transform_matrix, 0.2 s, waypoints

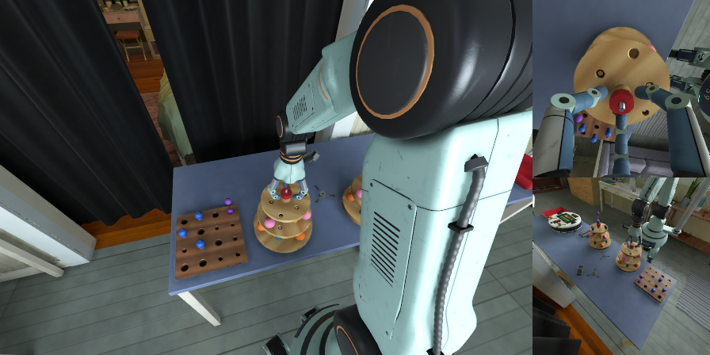R 371 -101 210, 0 0 -100, -85 52 0, 45, tips 0 -30 147, 26 15 147, -27 15 147. Base. Camera 40 170 745, 58 -34 -74, -51 -86 0
matrix: -0.523 -0.852 0.003 0.371 -0.852 0.523 0.005 -0.101 -0.006 0.000 -1.000 0.210; gripper: 0.045; thumb: 0.000 -0.030 0.147; index: 0.026 0.015 0.147; middle: -0.027 0.015 0.147
base: 0.000 0.000 0.000

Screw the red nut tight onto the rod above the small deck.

matrix: -0.524 -0.852 0.003 0.371 -0.852 0.524 0.006 -0.100 -0.006 0.000 -1.000 0.210; gripper: 0.034; thumb: 0.000 -0.024 0.147; index: 0.022 0.012 0.147; middle: -0.023 0.012 0.147
